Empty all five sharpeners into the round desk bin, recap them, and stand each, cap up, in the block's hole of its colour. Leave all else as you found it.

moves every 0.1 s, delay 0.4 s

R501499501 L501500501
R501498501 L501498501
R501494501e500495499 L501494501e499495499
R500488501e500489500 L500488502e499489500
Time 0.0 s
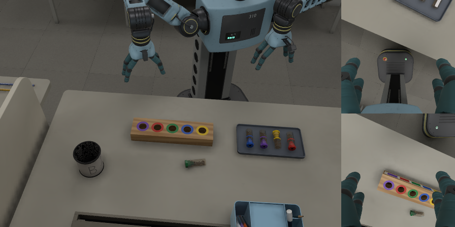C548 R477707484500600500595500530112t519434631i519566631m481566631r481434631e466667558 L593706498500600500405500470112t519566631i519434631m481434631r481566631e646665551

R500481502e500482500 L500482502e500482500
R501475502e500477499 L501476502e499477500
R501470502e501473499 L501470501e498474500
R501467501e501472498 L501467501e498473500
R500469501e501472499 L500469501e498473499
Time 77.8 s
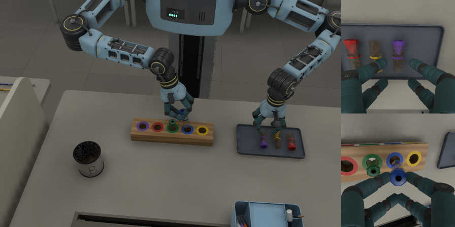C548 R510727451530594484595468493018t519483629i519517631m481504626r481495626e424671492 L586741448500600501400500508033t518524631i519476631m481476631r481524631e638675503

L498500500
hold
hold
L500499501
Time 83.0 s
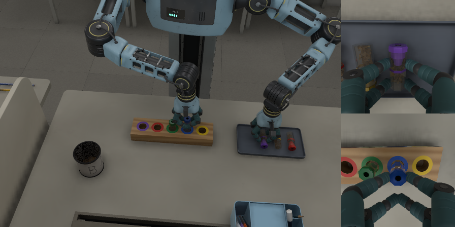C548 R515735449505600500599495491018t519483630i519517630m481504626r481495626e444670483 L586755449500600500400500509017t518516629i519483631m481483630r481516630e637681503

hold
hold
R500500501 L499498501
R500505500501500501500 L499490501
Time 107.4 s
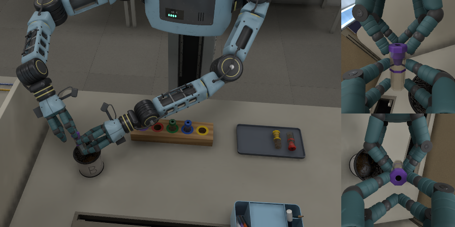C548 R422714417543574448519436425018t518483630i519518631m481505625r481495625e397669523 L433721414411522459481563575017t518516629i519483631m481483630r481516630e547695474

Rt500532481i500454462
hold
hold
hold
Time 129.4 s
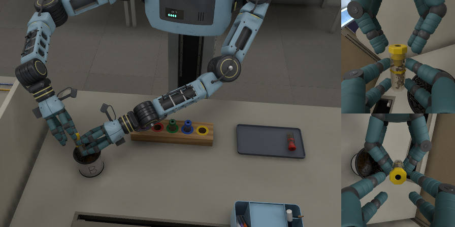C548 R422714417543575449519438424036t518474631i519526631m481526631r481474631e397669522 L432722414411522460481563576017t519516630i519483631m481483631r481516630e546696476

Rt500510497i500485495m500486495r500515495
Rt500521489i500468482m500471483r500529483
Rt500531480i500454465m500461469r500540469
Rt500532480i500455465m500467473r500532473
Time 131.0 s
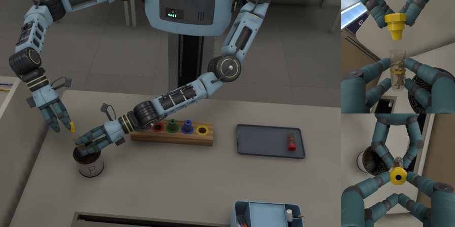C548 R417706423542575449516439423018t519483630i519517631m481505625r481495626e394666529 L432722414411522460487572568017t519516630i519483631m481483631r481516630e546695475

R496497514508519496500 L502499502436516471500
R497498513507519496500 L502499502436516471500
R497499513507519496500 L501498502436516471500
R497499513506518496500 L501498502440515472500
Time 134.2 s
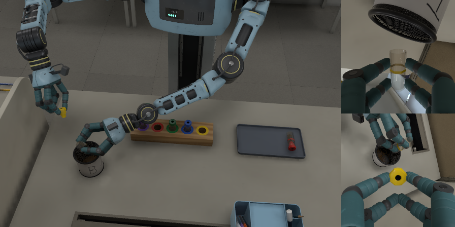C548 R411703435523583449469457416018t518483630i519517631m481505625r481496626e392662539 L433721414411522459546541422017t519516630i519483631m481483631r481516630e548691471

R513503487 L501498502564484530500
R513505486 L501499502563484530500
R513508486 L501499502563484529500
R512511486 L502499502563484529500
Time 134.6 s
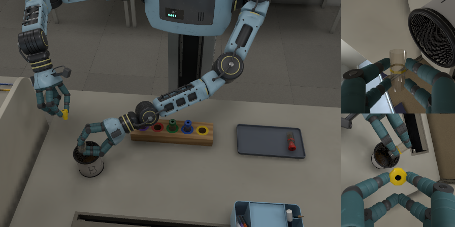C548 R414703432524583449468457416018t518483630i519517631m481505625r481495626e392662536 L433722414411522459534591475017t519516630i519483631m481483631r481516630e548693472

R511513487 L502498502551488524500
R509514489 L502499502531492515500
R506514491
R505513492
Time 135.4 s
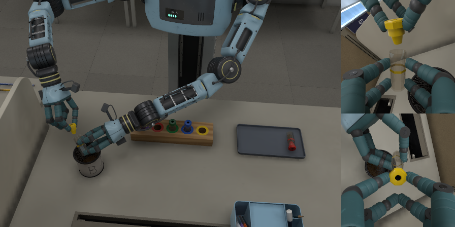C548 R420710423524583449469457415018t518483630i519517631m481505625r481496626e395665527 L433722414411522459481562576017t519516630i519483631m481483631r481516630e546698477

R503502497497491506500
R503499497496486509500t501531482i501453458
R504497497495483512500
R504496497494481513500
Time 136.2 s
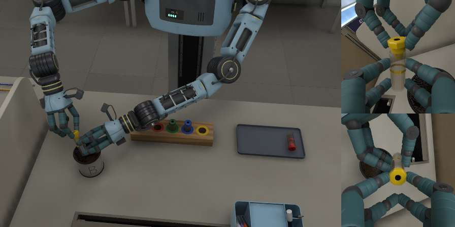C548 R421713420523583449488450414018t519482630i519517630m481505625r481496626e396666524 L433722414411522459481563576017t519516630i519483631m481483631r481516630e546698477

R500504496494484496500
R500505496495487493500t499532482i501454459
R501504497496492493500
hold
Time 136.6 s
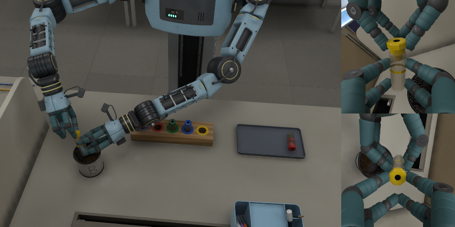C548 R422713418529581449512444418018t519482630i519516630m481505625r481496626e397667523 L433722414411522459481563576017t519516630i519483631m481483631r481516630e546698477

R501501500
hold
hold
R501499501500500500500
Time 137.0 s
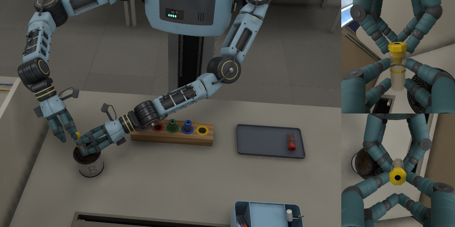C548 R422714417542575449519438424018t518482630i519516630m481505625r481496626e397670522 L433722414411522459481563576017t519516630i519483631m481483631r481516630e546698477

hold
hold
hold
hold
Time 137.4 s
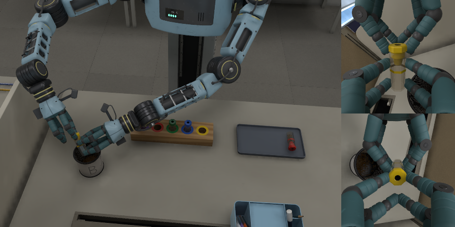C548 R422715417543575449519437424018t518482630i519516630m481505625r481495626e398670522 L433722414412522459481563576017t519516630i519483631m481483631r481516630e546698477

hold
Rt500519492i501469482m500480487r500520487
Rt500502499i500497499m500498499r500502499
Rt500498500i500502500m500502500r500498500
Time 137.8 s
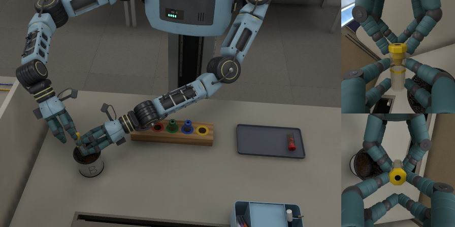C548 R422715417543575449519437424018t518482630i519516630m481505625r481495626e398670522 L433722414411522459481563576017t519516630i519483631m481483631r481516630e546698477

Rt500496500i500504500m500504500r500496500
Rt500496500i500504500m500504500r500496500
hold
Rt500499500i500503500m500507502r500492502
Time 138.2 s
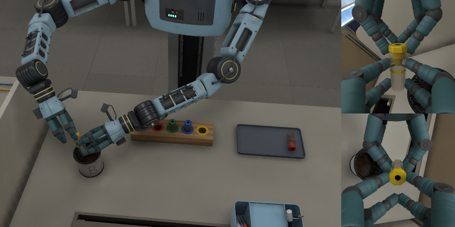C548 R422715417543575449519437424021t518481630i519518631m481506626r481494626e398670522 L433722414412522459481563576017t519516630i519483631m481483631r481516630e546698477

Rm500510503r500489503
R500497502t501499501i500502500m500511504r500489504
R497492506m500509503r500491503
R495489508m500507502r500494502
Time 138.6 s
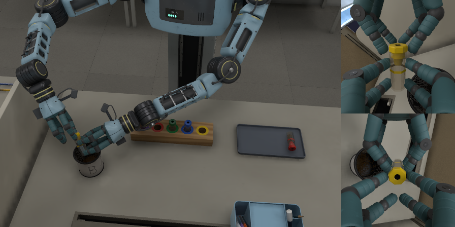C548 R422715417543575449519437424029t518477630i519522631m481510626r481490626e398670522 L433722414411522459481563576017t519516630i519483631m481483631r481516630e546698477

R496490507r500496501
R498493505
hold
hold
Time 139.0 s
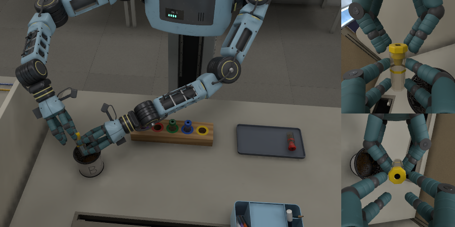C548 R421713418543575449519438424032t519476631i519524631m481521630r481479630e397670523 L433722414411522459481563576017t519516630i519483631m481483631r481516630e546698477

hold
Rt500510500i500490500m500490500r500510500
R501499501t500507498i500489497m500489497r500511497
Rt500503500i500498500m500498500r500502500
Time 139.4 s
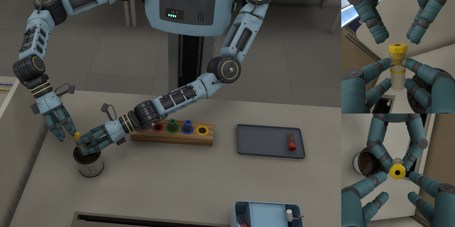C548 R420712419543575449519437424032t519476631i519524631m481524631r481476631e396669524 L433722414411522459481563576017t519516630i519483631m481483631r481516630e546698477

Rt500504501i500496501m500497501r500504501
Rt500502501
Rt500504500i500497501r500503501
Rt500505498i500494498m500494498r500506498
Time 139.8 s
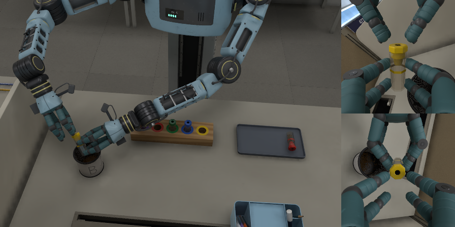C548 R420711419543575449519437424017t519483630i519516630m481516630r481484630e396669524 L433722414411522459481563576017t519516630i519483631m481483631r481516630e546698477

Rt500518492i500475487m500476488r500525487
R503502499t500504498i500491497m500492497r500509497
R506508495t500510496i500483492m500483492r500517492e504502490 L501497503
R509512492t500494504i500508504m500507504r500492504e505501488 L500495504
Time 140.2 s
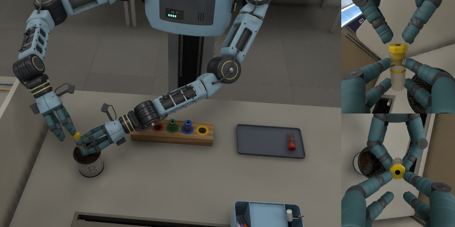C548 R420712419543575449519437424013t519485631i519515631m481515631r481486631e396669524 L433722414411522459481563576017t519516630i519483631m481483631r481516630e546698477

R509512492t500495503m500506503e505501488 L499494505
R508510494t500494503i500509503m500507503r500492503e505505489 L496490508
R507509495500500501500t500494503i500509503e505506491
R505505498t499493504i500510504m500502501e503503495 L495490508
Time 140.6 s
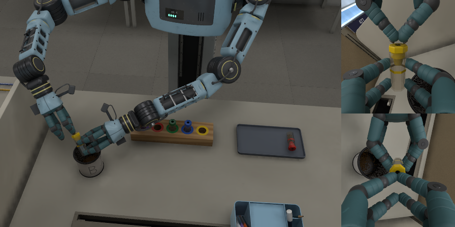C548 R421713418543575449519438424000t519493628i519504627m481506628r481495628e397669523 L433722414412523459481563576017t519516630i519483631m481483631r481516630e546698477

R502499502t499492504i500511505 L497493506499502502500
R500495504t499491505i500513505 L499495504
R499494505t499491505i500513505
R499495505t500479503i500521503m500510500r500489500
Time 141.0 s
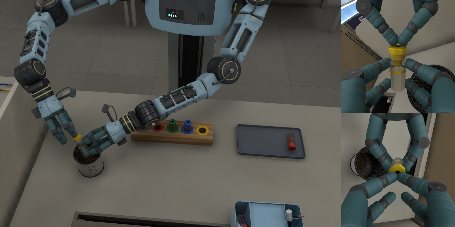C548 R421714417544575450519438424000t519492628i519506628m481513631r481487631e397669522 L434722414412524458481562576017t519516630i519483631m481483631r481516630e546699478

R499496504t500476501i500513500m500512500r500487500
Rt500486499i500507499
Rt500500498i500501498
Rt500506499
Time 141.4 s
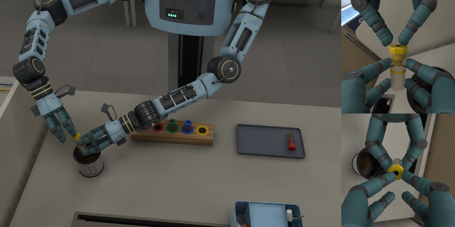C548 R420712418543575450519438424015t518486632i519517632m481514631r481487631e397668523 L433722414411522459481563575017t519516630i519483631m481483631r481516630e546698477

hold
hold
hold
hold
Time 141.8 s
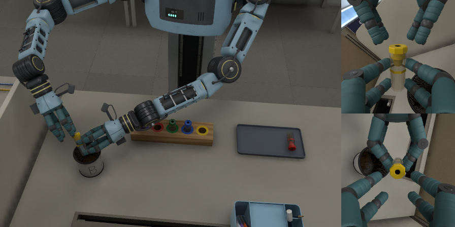C548 R420712419543575449519438424040t518470632i519526632m481525632r481474631e396668524 L433722414411522460481563576017t519516630i519483631m481483631r481516630e546698477

hold
hold
hold
hold
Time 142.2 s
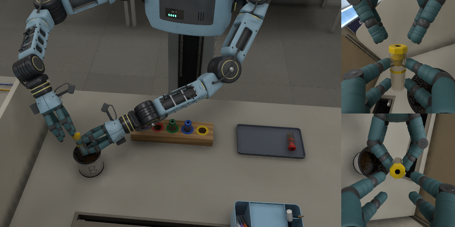C548 R420711419543575449519438424036t518474632i519526631m481525631r481474631e396668524 L433722414411522460481563576017t519516630i519483631m481483631r481516630e546698477

hold
hold
hold
hold
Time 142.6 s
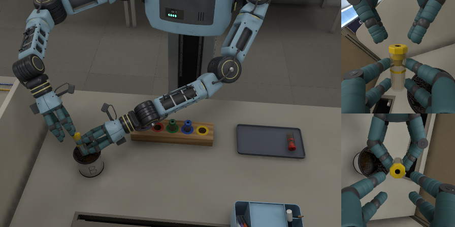C548 R420711419543575449519438424036t518474632i519526631m481525631r481474631e396668524 L433722414411522460481563576017t519516630i519483631m481483631r481516630e546698477

hold
R502500501
R505503499
R508507498500500499500
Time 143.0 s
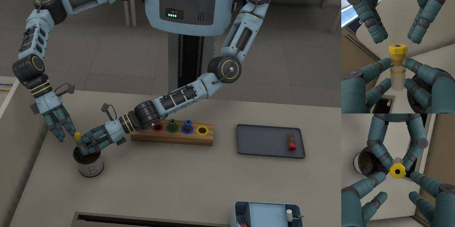C548 R420711419543575449519438424036t518474632i519526631m481525631r481474631e396668524 L433722414411522460481563576017t519516630i519483631m481483631r481516630e546698477

R508508496 L502498502
R507507496
hold
hold
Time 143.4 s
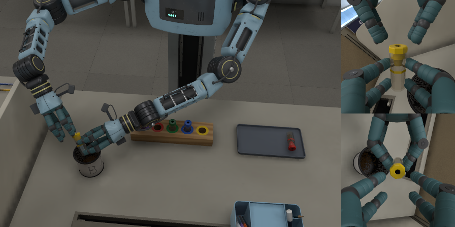C548 R421712419543575449519438424036t518474632i519526631m481525631r481474631e397669523 L433722414411522460481563576017t519516630i519483631m481483631r481516630e546698477

hold
Rt500507500i500494500m500493500r500506500
Rt500513500i500488500m500488500r500512500
Rr500512500
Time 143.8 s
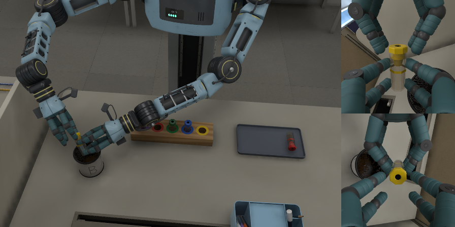C548 R422715417543575449519438424036t518474632i519526631m481525631r481474631e397670522 L433721414411522460481563576017t519516630i519483631m481483631r481516630e547698477

Ri500495500m500494500r500506500
Rt500504498i500498499m500498499
Rt500516493i500478491m500481491r500518492
Rt500526486i500463479m500467479r500533480
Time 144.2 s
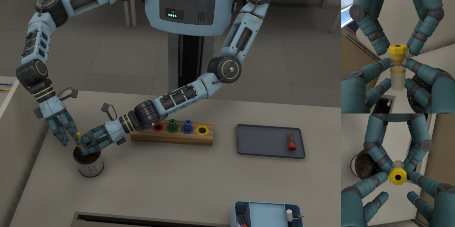C548 R422715417543575449519438424022t518481632i519520631m481519632r481480631e397670522 L433721414411522460481563576017t519516630i519483631m481483631r481516630e547698477

R501498501t500529484i500459474m500465476r500535476
R500497502t501528485i500460475m500474482r500526481
hold
Ri500459474r500526481
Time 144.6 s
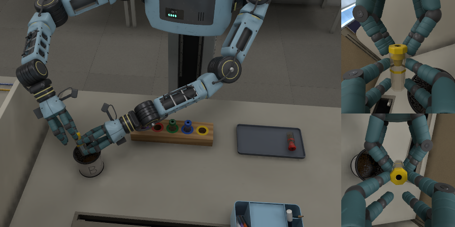C548 R422715417543575449519438424020t518483631i519519631m481507628r481492629e397670522 L433721414411522460481563576017t519516630i519483631m481483631r481516630e546698477

hold
hold
hold
hold
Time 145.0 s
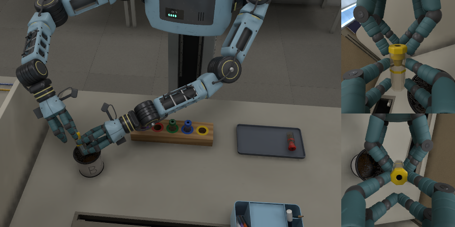C548 R422714418543575449519438424018t519484631i519519631m481504627r481494627e397670522 L433721414411522460481563576017t519516630i519483631m481483631r481516630e546698477

hold
hold
hold
hold
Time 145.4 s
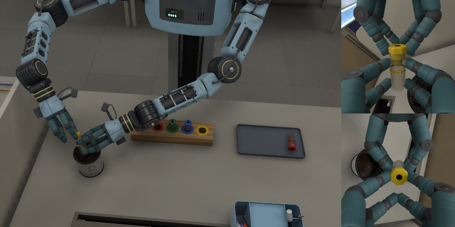C548 R422714418543575449519438424018t519484631i519519631m481504627r481494627e397670522 L433721414411522460481563576017t519516630i519483631m481483631r481516630e546698477

hold
Lt499468481i501547463m501546464r501455464
Lt499484493i500527487m500526487r500474487
Lt500501500i500499500m500499500r500501500
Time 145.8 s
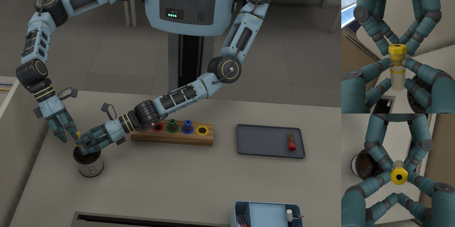C548 R422714418543575449519438424018t519484631i519519631m481504627r481494627e397670522 L433721414411522460481563576017t519516630i519483631m481483631r481516630e546698477

Lt501502500i500498500m500498500r500502500
Rt499527486i501460475r500526482 Lt501504500i500496500m500496500r500504500
Lt500511501i500490500m500490500r500511500
Lt499512501i500489499m500489500r500512500
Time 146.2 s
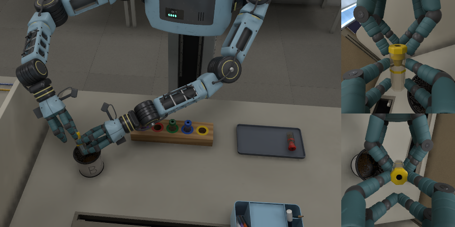C548 R422714418543575449519438424018t519484631i519519631m481504627r481494627e397670522 L433721414411522460481563576018t519516630i519482631m481483631r481517631e546698477

Lt499508501i500493499m500493500r500508500
hold
hold
hold
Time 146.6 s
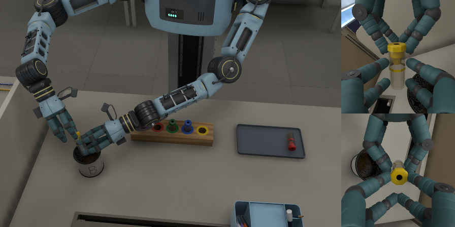C548 R422714418543575449519438424018t518484631i519519631m481504627r481494627e397669522 L433722414411522460481563576033t519524630i519475632m481476631r481524631e547698477

L507497506
L517494511t500499500i500501500m500502500r500499500
R501497502500499501500 L533492516504499499500t500495500i500504500m500504500r500495500
R501494505499498502500 L550491519511497497500
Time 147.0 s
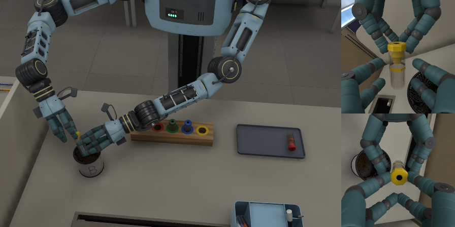C548 R422714418543575449519438424018t518484631i519519631m481504627r481494627e397669522 L433721414411522460481563576043t518529631i519470631m481471631r481529631e547698477

R507493508499497503500 L563492518517495496500i500504500m500503500
R517493512499495505500 L570494517520494495500t500492498i500513497m500514496r500487497
R529494515499492506500 L571497516522493494500t500499500i500501500m500502499r500499500
R539496517499490508500t500526487i501460474 L570500515523493494500t500501500m500499500e545514512
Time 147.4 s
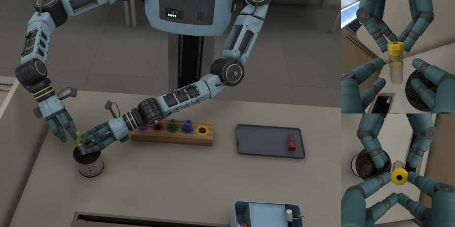C548 R422714418543575450519438424018t518484631i519519631m481504627r481494627e397669523 L439720418411524460482561577039t518527631i519472631m481473631r481527631e555708482

R545498518499488509500 L570502515523492493500t500504501i500496501e543509510
R548500518499488509500 L569504514523491493500i500498501r500503501e542506509
R549500517499487509500 L569505514522490493500
R550500517499487508500 L569505513522490493500
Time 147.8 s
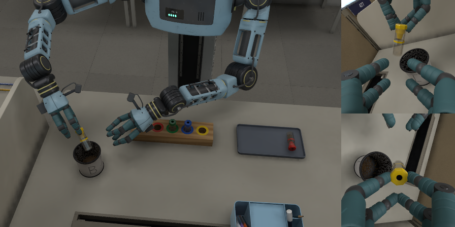C548 R428712422542576451528438427018t518484631i519519631m481504627r481494627e396668525 L461719423416538461479543588027t518521630i519479630m481480630r481520630e570716489

R550500517500487508500e505497487 L569505513522489493500
R550501517500487508500 L569506512522488492500
R549500517499486508500 L569506512521488492500
R549501517499486508500 L569506512520487491500
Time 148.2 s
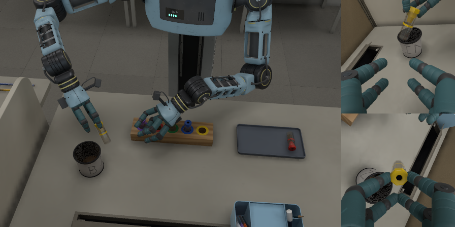C548 R443712427540580456544441432018t518484631i519519631m481504627r481494627e396668523 L484721427424553464471522593033t518525631i519476631m481476631r481524631e584719492

R549500517499486508500 L569506512520486491500
R549501517500486507500 L569506513520486491500
R549501517500487507500 L569506512519485491500
R549501517500486507500e518499473 L569506512518485491500
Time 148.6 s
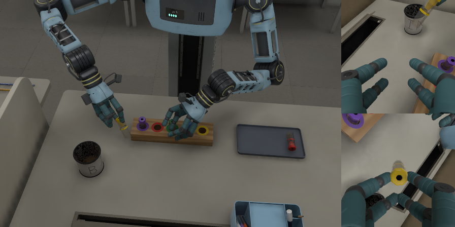C548 R459713433539584462559445441018t518484631i519519631m481504627r481494627e399667518 L507723431433568469459502591033t518525631i519476631m481476631r481524631e596718497

R549500517500486507500e520498472 L568506512517484490500
R549500517500486506500e521496472 L568506512517484490500
R549501517500486506500 L568506512516483490500
R549501517500486506500 L568506512516482489500
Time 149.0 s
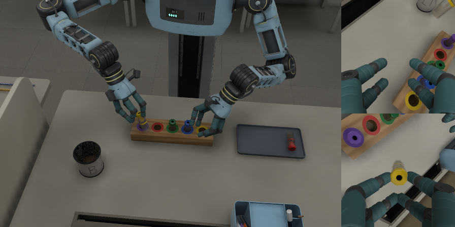C548 R476713438537587467572451451018t518484631i519519631m481504627r481494627e403667510 L531725435445580474444488582033t518525631i519476631m481476631r481524631e607715501

R549502517500485506500 L568506512515482489500
R548503517499485506500 L568506512514482488500e532474515
R548505516500485505500 L568507513513481488500e533470515
R547508515500486505500 L568507512512481488500e535464515
